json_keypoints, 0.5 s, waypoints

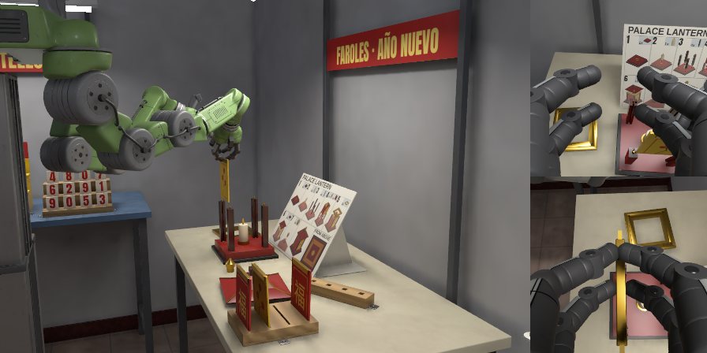R 537 361 366, 2 70 -71, 100 -3 0, 0, tips 18 -6 146, 18 7 145, -18 12 146, -18 -9 147. L 546 452 434, 87 0 -50, 0 -100 0, 29, tips 18 22 147, 18 -22 147, -18 -23 147, -18 23 146. Base. Camera 76 -1325 576, 34 93 -17, 94 -35 -2
{"right": {"points": [535.0, 276.7, 450.9, 527.3, 361.4, 365.6, 547.3, 360.8, 365.5], "thumb": [18.4, -6.4, 145.6], "index": [18.4, 6.8, 145.3], "middle": [-18.4, 12.3, 146.4], "ring": [-18.4, -9.0, 146.6]}, "left": {"points": [442.0, 451.6, 494.2, 545.9, 427.3, 434.1, 545.8, 476.0, 434.0], "thumb": [18.4, 22.4, 146.7], "index": [18.4, -22.3, 146.6], "middle": [-18.4, -22.7, 146.6], "ring": [-18.4, 22.5, 146.3]}, "base": [0.0, 0.0, 0.000]}

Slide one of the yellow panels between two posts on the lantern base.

{"right": {"points": [535.4, 275.9, 450.0, 528.2, 360.7, 364.9, 548.1, 360.1, 364.9], "thumb": [18.4, -5.2, 144.5], "index": [18.4, 4.6, 144.4], "middle": [-18.4, 7.0, 144.2], "ring": [-18.4, -3.5, 144.3]}, "left": {"points": [442.1, 451.2, 494.3, 546.0, 426.9, 434.2, 545.9, 475.8, 434.1], "thumb": [18.4, 22.8, 146.4], "index": [18.4, -22.3, 146.0], "middle": [-18.4, -23.2, 146.5], "ring": [-18.4, 22.6, 146.3]}}
